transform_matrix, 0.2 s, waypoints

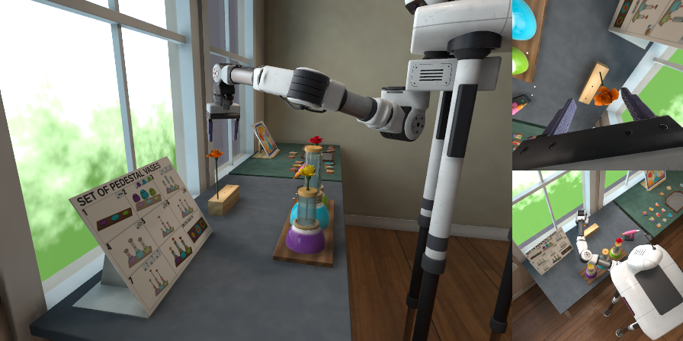R 822 107 1091, 12 -8 -99, 63 78 1, 82. Base. Camera 239 1038 1255, 42 -87 -26, -90 -43 0
matrix: -0.767 0.631 0.116 0.822 0.627 0.776 -0.076 0.107 -0.138 0.015 -0.990 1.091; gripper: 0.082
base: 0.000 0.000 0.000

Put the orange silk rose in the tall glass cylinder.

matrix: -0.830 0.538 0.150 0.859 0.531 0.843 -0.086 0.098 -0.173 0.008 -0.985 1.085
